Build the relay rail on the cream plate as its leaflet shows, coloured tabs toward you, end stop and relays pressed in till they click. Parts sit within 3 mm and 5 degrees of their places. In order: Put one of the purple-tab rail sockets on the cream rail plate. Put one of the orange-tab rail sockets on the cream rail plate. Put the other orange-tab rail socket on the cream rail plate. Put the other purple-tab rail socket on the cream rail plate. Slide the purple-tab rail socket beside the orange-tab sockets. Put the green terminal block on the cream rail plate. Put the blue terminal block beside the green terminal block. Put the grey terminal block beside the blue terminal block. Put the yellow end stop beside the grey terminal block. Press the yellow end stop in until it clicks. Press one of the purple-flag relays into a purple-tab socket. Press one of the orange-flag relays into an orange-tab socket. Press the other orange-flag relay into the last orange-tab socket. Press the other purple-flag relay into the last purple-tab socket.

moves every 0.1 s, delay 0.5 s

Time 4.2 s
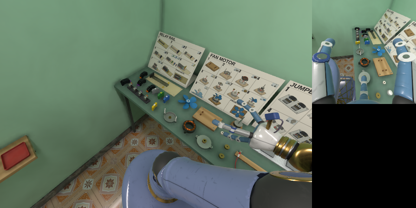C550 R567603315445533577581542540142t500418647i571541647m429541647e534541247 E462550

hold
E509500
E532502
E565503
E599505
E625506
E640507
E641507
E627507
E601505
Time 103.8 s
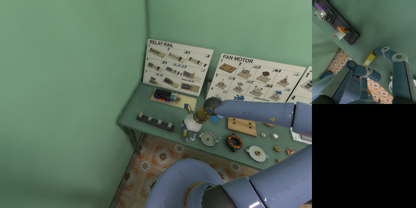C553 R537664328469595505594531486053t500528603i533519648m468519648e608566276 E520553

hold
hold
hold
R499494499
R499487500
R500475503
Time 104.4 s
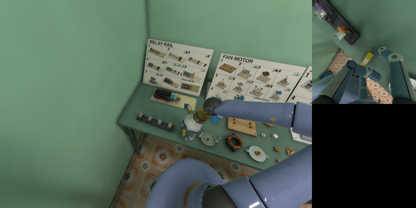C553 R537664328469595505594531486047t500528603i530514649m469513649e608566276 E520553

R500467510500501500500
R500468527500502500500
R500474546499504500500
R500485559499505501500
R499495563500505501500
R500500564501506500500
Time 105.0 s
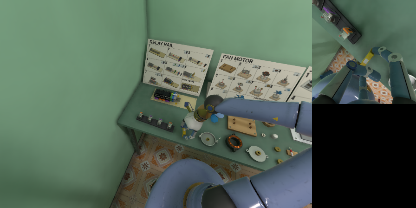C553 R537658328469595505594531486047t500528603i530514649m469513649e608565273 E520553

R500501565501506500500
R500500563502506500500
R500502559502505499500
R500509550502505499500
R500517539501504500500
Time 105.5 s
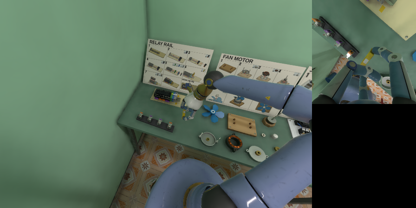C553 R538647352469595506593531479047t500528603i530514649m469513649e603568286 E520553

R501522523
R500523511502501499500
R500518503502501499500
R500511500
R501506500
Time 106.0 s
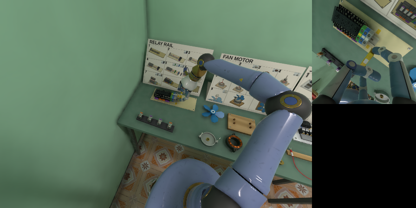C553 R538649383470595509590531471047t500528603i530514649m469513649e593578306 E520553

hold
hold
hold
hold
R497501501
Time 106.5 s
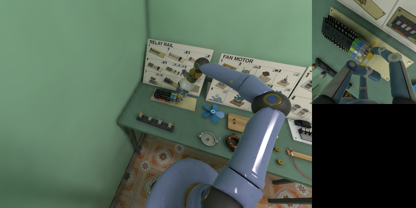C553 R538658389470595510590531469047t500528603i530514649m469513649e591585311 E520553

R495503502500499500500
R495504502
R496505501
R496505501
R498505500
R500505500
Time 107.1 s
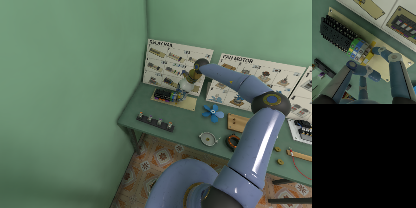C553 R538659390470595510590531469047t500528603i530514649m469513649e590585312 E520553

R501504500
hold
hold
hold
hold
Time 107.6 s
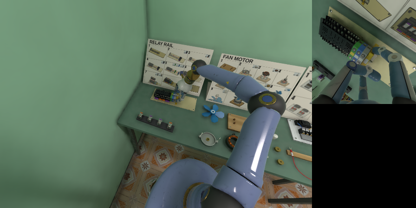C553 R536662390470595510590531470047t500528603i530514649m469513649e589587313 E520553

Ri510506500m489506500
Ri514508500m486508500
Ri516509500m485509500
Ri509506499m491507499
Ri501502498m500503498
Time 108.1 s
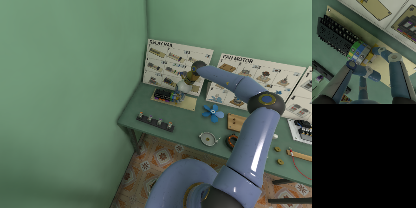C553 R536663390470595510590531470047t500528603i530514649m469513649e589587313 E520553

Ri497501498m504501498
Ri497500499m504500499
Rm503500499
hold
hold
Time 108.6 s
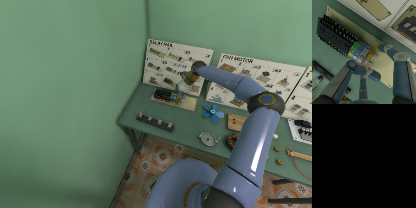C553 R536663390470595510590531470070t500528603i544523649m454522649e589587313 E520553

R500495500
R499490500500500499500
R499485499499500497500
R499483499498500494500
R499486500496500490500
R499491500496500487500
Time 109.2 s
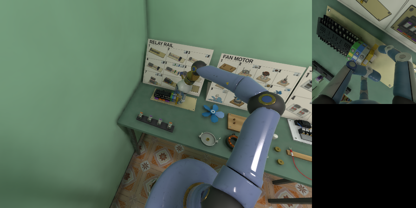C553 R536663390470595510590531470065t500528603i541523647m460523647e589587313 E520553

R499495500496501487500
R499496500496501488500
R499497500497500490500
R499498500498500493500
R500499499498500495500
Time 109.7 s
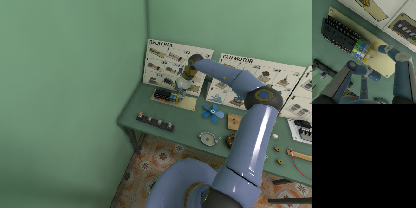C553 R536656390481598506593520468065t500528603i541523647m460523647e584582314 E520553

R500500500
R499500500499500498500
hold
hold
Ri491496500m509495500
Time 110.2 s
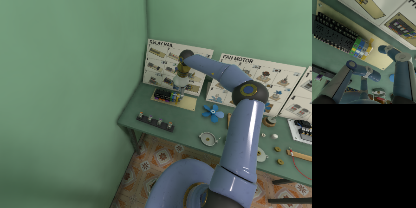C553 R536654390497600501594503467065t500528603i541523647m460523647e574580318 E520553

Ri487493501m511493501
Ri488493501m511493501
Ri488493500m511493500
Ri489494499m511494499
hold
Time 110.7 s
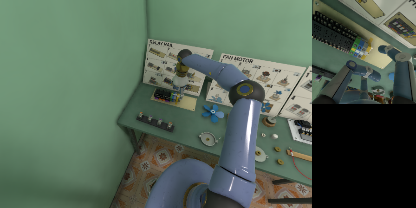C553 R536654390500600500594500467065t500528603i541523647m460523647e572580319 E520553

hold
Ri498499499
hold
hold
R500504500
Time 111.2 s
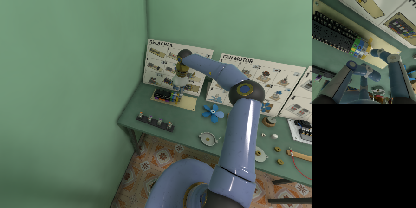C553 R536654390500600500594500467038t500528603i523513648m477513647e572580319 E520553

R500508500
R499509500
R499508500
R499508500
R500507500
R500506500
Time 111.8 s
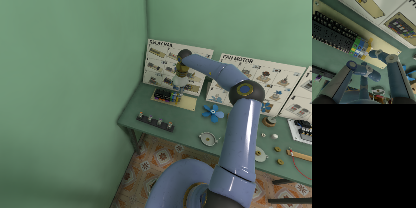C553 R536655390500600500594500467033t500528603i519511646m480512647e572580319 E520553

R500508500m501500500
Ri501501502
Rm502500501
Ri502502503
Ri503502504m503500502
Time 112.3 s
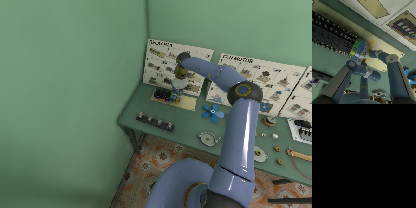C553 R536659390500600500594500467033t500528603i519511646m480511646e572582320 E520553

Ri503503504
hold
R500507501i501500499m500500499
R500503501i500500499m500500499
R500496500500500501500
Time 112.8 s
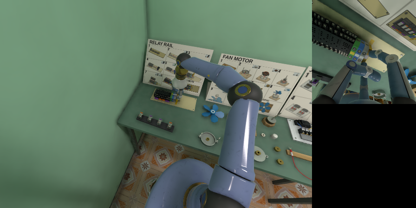C553 R536659390500600500594500467033t500528603i519511646m480511647e572582320 E520553

R498482495t500499501i502501501m499501501
R494472487501501503500t500485518i504502500m496502500
R486477471502501506500t500467533i509505500m492505500
R478489456503501509500t500461533i509505500m492505499
R473496446503502510500t500465522i505503500m496503499
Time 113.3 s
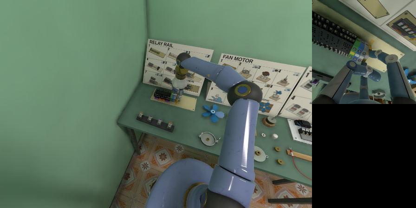C553 R536659390500600500594500467033t500528603i519511647m480511647e572582320 E520553

R472498443503502511500t500477511i501500500m500500499
R473500445503502511500t500485506i498499500m502498500
R475500448503502510500i497499500m502498500
R477500455502502509500t500495502i498499500
R480500461501501509500
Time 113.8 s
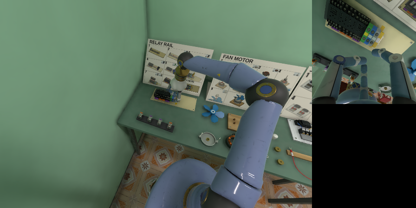C553 R528650376491599504593510466031t500493638i527516647m473516647e578572311 E520553

R484502469501501507500
R488503476501501505500t500499500
R493504486500500503500
R497505493500500502500
R499504498
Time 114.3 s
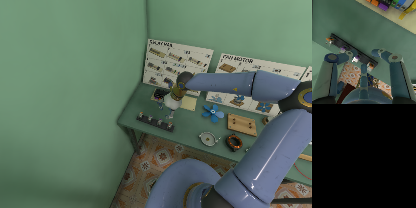C553 R514650350475596512589528464042t500472647i525515647m474514646e586559296 E520553

hold
hold
hold
hold
R498504500
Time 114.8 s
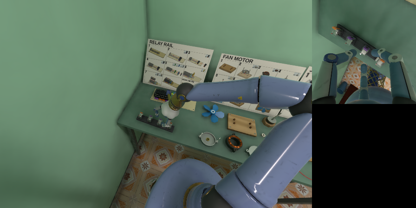C553 R509652341469594513587534464042t500471647i525515647m474514646e587556291 E520553

R497508501500499500500
R494514502
R493518502500499500500
R494517501
R495513501
R497509501
R498507501
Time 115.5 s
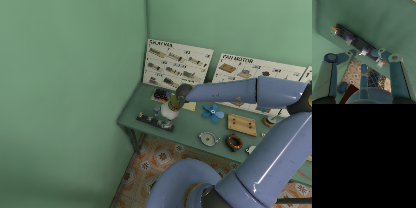C553 R509654342468594513587534464042t500471647i525515647m474514646e587557292 E520553

hold
hold
hold
hold
hold
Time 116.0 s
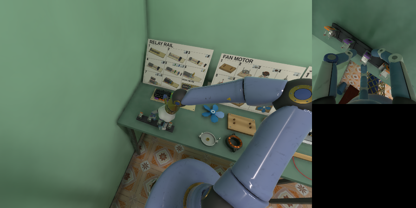C553 R506661342468594512587534465042t500471647i525515647m474514646e583559298 E520553

Rt500505500i495497500m504498500
hold
Rt500505500i495497500m504498500
Rt500505500i495497500m504498500
Rt500505500i495497500m504498500
Rt500505500i499500499m500501500
Rt500505500m500501500
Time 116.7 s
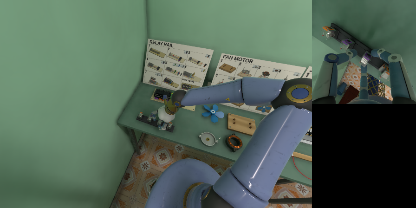C553 R505662343468594513587534465038t500474647i523513647m476513646e583559298 E520553

R499500500t500505500
Rt500505500
R500500500t500505500
Rt500505500
Rt500510495i486492494m515492494
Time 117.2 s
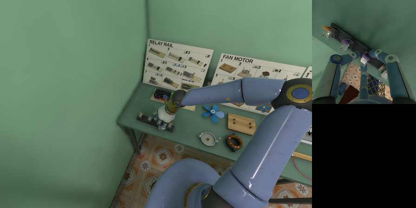C553 R505662343468594513587534465028t500481647i520511647m478512647e583559298 E520553

Rt500519488i474484484m528484484
Rt500526481i465480474m536479473
Rt500524483
Rt500522484
hold
